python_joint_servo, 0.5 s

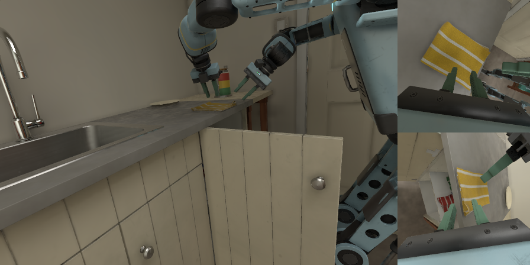R joints 105 28 -107 128 26 -79 17, 461 -38 968, 72 21 -66, 68 1 74, 37. L joints 112 19 -103 74 114 -61 -30, 567 20 981, -1 -42 -91, -98 -19 10, 31. Torso joints 468. Base. Camera 140 817 1064, 53 -81 -26, -85 -52 -12
right.servo_j([1.828, 0.481, -1.866, 2.235, 0.454, -1.375, 0.299])
right.gripper.move(0.037)
left.servo_j([1.956, 0.333, -1.794, 1.286, 1.981, -1.062, -0.524])
left.gripper.move(0.031)
torso.move(0.468)
base.move(0.000, 0.000, 0.000)

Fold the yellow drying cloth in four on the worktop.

right.servo_j([1.712, 0.388, -2.044, 2.198, -0.068, -1.550, 0.414])
right.gripper.move(0.040)
left.servo_j([1.946, 0.306, -1.821, 1.280, 1.928, -0.956, -0.447])
